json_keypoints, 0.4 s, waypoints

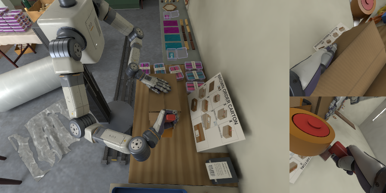R 561 -446 1169, 99 16 -5, -15 99 8, 0, tips 47 70 100, 16 33 80, 5 30 78, -8 25 76, -18 26 77. L 460 -153 948, 39 -17 -91, -83 37 -42, 29, tips 52 -105 74, 27 -144 97, 4 -153 102, -18 -145 97, -40 -123 85. Base. Camera 433 -711 1719, -5 56 -82, 100 3 -5
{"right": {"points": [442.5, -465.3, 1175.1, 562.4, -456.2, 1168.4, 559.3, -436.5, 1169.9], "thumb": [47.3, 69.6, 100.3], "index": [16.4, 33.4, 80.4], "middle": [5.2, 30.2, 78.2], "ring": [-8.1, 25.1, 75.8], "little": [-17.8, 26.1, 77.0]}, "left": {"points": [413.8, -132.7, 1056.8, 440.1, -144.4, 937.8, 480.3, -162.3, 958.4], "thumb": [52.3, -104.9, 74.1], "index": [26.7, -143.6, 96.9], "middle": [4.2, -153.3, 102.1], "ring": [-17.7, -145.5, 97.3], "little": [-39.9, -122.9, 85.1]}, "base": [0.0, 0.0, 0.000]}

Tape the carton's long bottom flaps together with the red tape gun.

{"right": {"points": [442.0, -449.8, 1210.2, 562.0, -441.6, 1203.0, 558.9, -421.1, 1205.4], "thumb": [46.8, 85.7, 84.6], "index": [15.5, 34.3, 76.6], "middle": [5.6, 30.6, 75.6], "ring": [-9.0, 25.2, 74.0], "little": [-12.2, 24.2, 68.9]}, "left": {"points": [418.0, -132.1, 1049.9, 445.1, -143.9, 932.5, 473.0, -156.5, 944.8], "thumb": [50.4, -104.1, 76.1], "index": [26.7, -141.6, 98.9], "middle": [7.1, -143.3, 112.1], "ring": [-17.4, -144.3, 96.8], "little": [-39.9, -122.6, 84.5]}, "base": [0.0, -0.7, 0.000]}
